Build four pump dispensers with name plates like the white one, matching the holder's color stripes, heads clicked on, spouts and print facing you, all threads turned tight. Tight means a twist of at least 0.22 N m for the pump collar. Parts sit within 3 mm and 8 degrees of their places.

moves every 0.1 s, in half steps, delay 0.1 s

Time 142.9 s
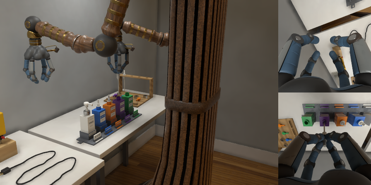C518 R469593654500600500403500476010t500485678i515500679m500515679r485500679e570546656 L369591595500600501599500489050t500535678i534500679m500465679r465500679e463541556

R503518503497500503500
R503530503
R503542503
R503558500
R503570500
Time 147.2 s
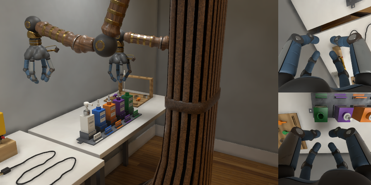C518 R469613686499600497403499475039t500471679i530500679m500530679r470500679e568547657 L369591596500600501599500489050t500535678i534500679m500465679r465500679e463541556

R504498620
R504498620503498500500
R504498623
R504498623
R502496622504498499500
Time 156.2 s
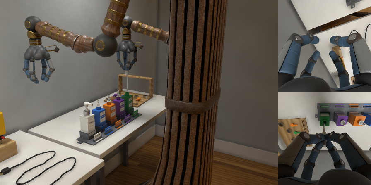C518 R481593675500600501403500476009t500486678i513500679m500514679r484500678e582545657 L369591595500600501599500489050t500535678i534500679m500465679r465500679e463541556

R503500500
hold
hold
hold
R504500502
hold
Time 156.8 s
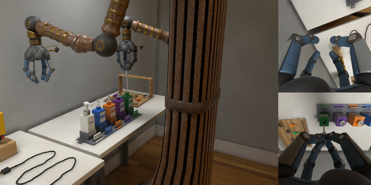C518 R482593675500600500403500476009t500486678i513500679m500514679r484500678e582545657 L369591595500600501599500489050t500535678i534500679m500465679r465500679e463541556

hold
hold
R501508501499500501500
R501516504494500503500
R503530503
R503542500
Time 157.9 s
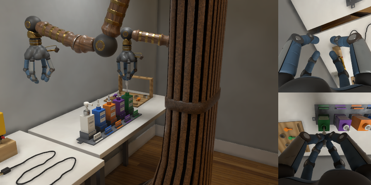C518 R482614676500600497403499476009t500486678i513500679m500514679r484500678e584544657 L369591595500600500599500489050t500535678i534500679m500465679r465500679e463541556

R501546499
R503536500
R503530500
R503530500
R503530500
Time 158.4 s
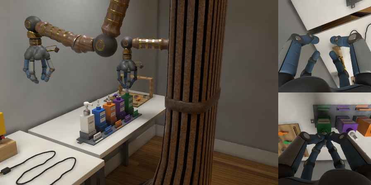C518 R482626676499600497403499476009t500486678i513500679m500514679r484500678e584544657 L369591595500600500599500489050t500535678i534500679m500465679r465500679e463541556

R503524500
R501520499
R503512500
hold
hold
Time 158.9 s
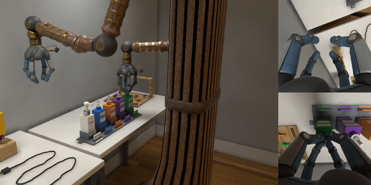C518 R481631675499600497403498476009t500486678i513500679m500514679r484500678e584545657 L369591595500600501599500489050t500535678i534500679m500465679r465500679e463541556

R503502500t500509495i487501492m500486492r513500492
Rt500503499i495500498m500495498r505500498
Rt500499500i501500500m500501500r499500500
Rt500499500i501500500m500501500r499500500
Rt500498499i502500499m500502499r498500499
Rt500498500i502500500r498500500
Rt500494500i507500500m500506500r494500500
Rt500489500i512500500m500512500r489500500
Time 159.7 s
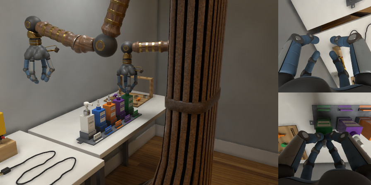C518 R481631676499600497403498476015t500482679i516500679m500517679r481500678e584545657 L369591595500600500599500489050t500535678i534500679m500465679r465500679e463541556

Rt500489500i512500500m500512500r489500500
Rr493500501
hold
hold
hold
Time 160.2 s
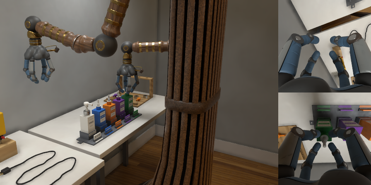C518 R482631676499600497403498476040t500470679i529500679m500530679r470500679e584545657 L369591595500600500599500489050t500535678i534500679m500465679r465500679e463541556

R503496500
R503490500
R501470499
R501448501
R500436511
R496432528
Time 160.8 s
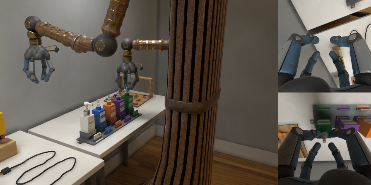C518 R482623676499600498403498476040t500470679i529500679m500530679r470500679e585544657 L369591595500600500599500489050t500535678i534500679m500465679r465500679e463541556

R490436562501500499500
R483444596
R480454613
R480460618501502499500
R481464620
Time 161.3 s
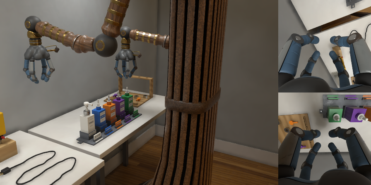C518 R477607699499600498403498476040t500470679i529500679m500530679r470500679e571546658 L369591595500600501599500489050t500535678i534500679m500465679r465500679e463541556

R481466620504500499500
R481468617
R483470607
R486476585
R490484559
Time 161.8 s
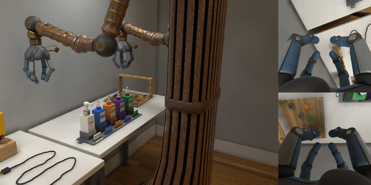C518 R472599730499600498403499476040t500470679i529500679m500530679r470500679e548546663 L369591595500600500599500489050t500535678i534500679m500465679r465500679e463541556

R496492531
hold
R504498499
hold
R501500499
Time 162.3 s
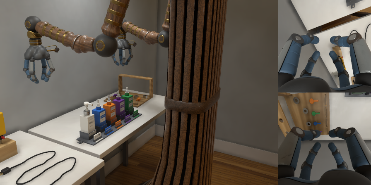C518 R471597736500600499403500476040t500470679i529500679m500530679r470500679e544545664 L369591595500600500599500489050t500535678i534500679m500465679r465500679e463541556

R500508500e492508500 L500508500e494506503
R500522500e492522500 L501522501e494520503
R501536499e494534500 L503534500e496534501
R504546499e497540500 L503544500e497540500
R504548499e497540500 L503548500e497540500
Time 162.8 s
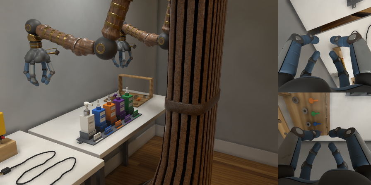C518 R470604736500600500403500476040t500470679i529500679m500530679r470500679e544552664 L369597595500600500599500489050t500535678i534500679m500465679r465500679e463548556

R503544500e496538501 L504544499e497538500
R501538499e493538501 L501538499e496538501
R501538499e493540501 L501536499e496538501
R501536499e494540503 L501536499e494538500
R503536500e494540503 L503538500e494538500
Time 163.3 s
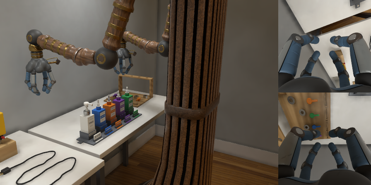C518 R471616736500600500403500476040t500470679i529500679m500530679r470500679e544563664 L369609595500600500599500489050t500535678i534500679m500465679r465500679e464559556

R503536500e493540501 L503536500e496538501
R501530499e493538501 L501530499e493538501
R501516499e491530503 L501516499e493528501
hold
hold
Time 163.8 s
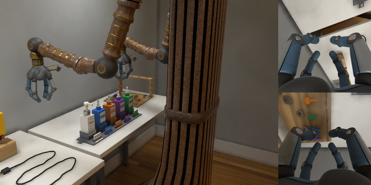C518 R471623736500600500403500476040t500470679i529500679m500530679r470500679e544572664 L369617595500600501599500489050t500535678i534500679m500465679r465500679e463568556

hold
hold
hold
R517522506501504499500t500497500i503500500m500503500r497500500
R534548512504510499500
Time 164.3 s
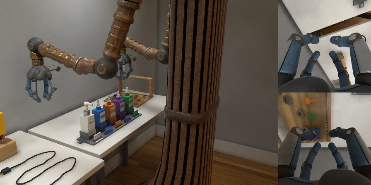C518 R472625737500600500403500477041t500470679i530500679m500531679r470500679e545572664 L369617595500600500599500489050t500535678i534500679m500465679r465500679e463567556

R550570521507520499500
R562586527510528499500
R568594532513532499500
R567592536513532496500
R554576540509524497500
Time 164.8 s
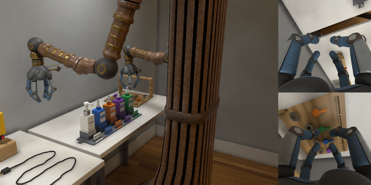C518 R488649745504600508400504503046t500467679i532500679m500533679r467500679e555573662 L369617595500600501599500489050t500535678i534500679m500465679r465500679e463567556

R541558544507514499500
R530542543
R524530537
R514514523
hold
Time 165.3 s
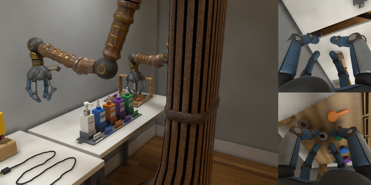C518 R496660755506599510401505509046t500467679i532500679m500533679r467500679e552572664 L369617596500600500599500489050t500535678i534500679m500465679r465500679e463567556

hold
hold
hold
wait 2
R499498499
hold
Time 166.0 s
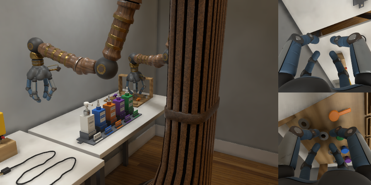C518 R496660755506599511401505509046t500467679i532500679m500533679r467500679e552572664 L369617596500600500599500489050t500535678i534500679m500465679r465500679e463567556

hold
hold
R504508502496500501500
R505516506493500504500
R505522509
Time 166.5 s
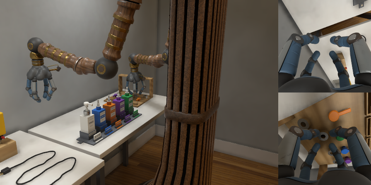C518 R496662756504600508400504509046t500467679i532500679m500533679r467500679e550572665 L369617595500600500599500489050t500535678i534500679m500465679r465500679e463567556

R505524506
R506524503
R504520502
R503510500
hold
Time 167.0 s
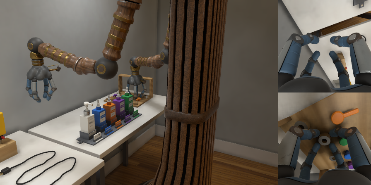C518 R497668757504600508400503509046t500467679i532500679m500533679r467500679e548572666 L369617595500600500599500489050t500535678i534500679m500465679r465500679e463567556

hold
Rt500505500i495500500m500495500r505500500
hold
Rt500505500i495500500m500495500r506500500
Rt500505500i495500500m500495500r506500500
Rt500505500i495500500m500495500r506500500
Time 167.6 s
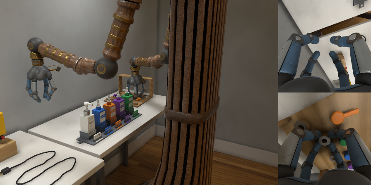C518 R496668757504600508400503509034t500474679i527500679m500527679r473500679e548572666 L369617595500600500599500489050t500535678i534500679m500465679r465500679e463567556

Rt500505500i495500500m500495500r506500500
R501500499t500502499i496500498m500497498r504500498
Rt500506496i491500495m500491495r510500494
Rt500509494i486500492m500486492r515500491
Rt500510495i485500493m500485493r516500492
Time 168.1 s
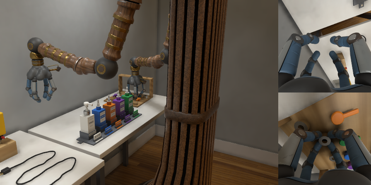C518 R496668757504600508400503509030t500476678i525500679m500525678r476500679e548572666 L369617595500600500599500489050t500535678i534500679m500465679r465500679e463567556

R500490497i486500493r515500493
R499474496m500486493
R496464490
R495460483
R487456469500498500500
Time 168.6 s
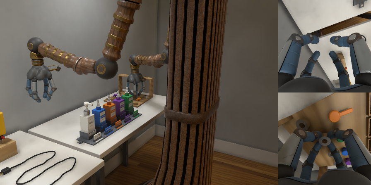C518 R495661755504600508400503509029t500476678i525500679m500525678r476500679e551572664 L369617595500600500599500489050t500535678i534500679m500465679r465500679e463567556

R476454448500494500500
R465454425497484500500
R459452410497468500500
R453452401500456500500
R455456397499448501500
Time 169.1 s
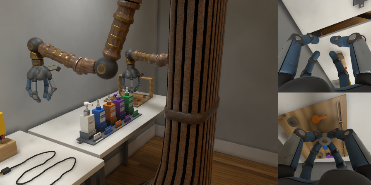C518 R485648734502600509401503486029t500476678i525500679m500525678r476500679e563573660 L369617595500600500599500489050t500535678i534500679m500465679r465500679e463567556

R453458395497442500500
R453460395497436500500
R453460395497428500500e515498505
R453460395497422500500
R455460397497416500500
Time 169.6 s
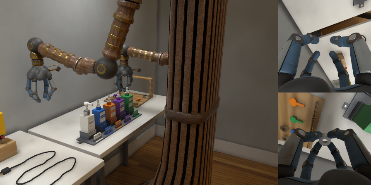C518 R472636705497600508429503429029t500476678i525500679m500525678r476500679e570573659 L369617595500600500599500489050t500535678i534500679m500465679r465500679e463567556

R457460400499412499500
R462462401499410499500
R463464403497410500500
R466466400497412500500
R469466397499412499500
